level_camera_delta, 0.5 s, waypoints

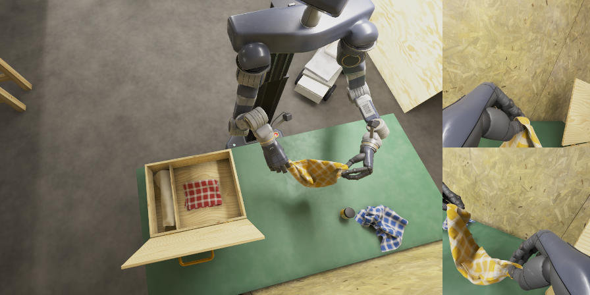R 253 905 309, 44 90 -6, 25 -18 -95, 0, tips 15 41 123, 20 57 126, 4 56 125, -13 50 122, -28 52 109. L 476 892 267, -85 38 -36, -24 33 91, 0, tips 16 -37 125, 21 -49 125, 4 -49 126, -12 -47 122, -27 -49 109. Base. Camera 2060, 0 92 39, 100 0 0

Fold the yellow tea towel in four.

R497553522510498489499t502517493i499487495m500495498r500500500l500501500 L504421501494498493500t502475489i498514494m500508496r500500500l500500500 B500500500
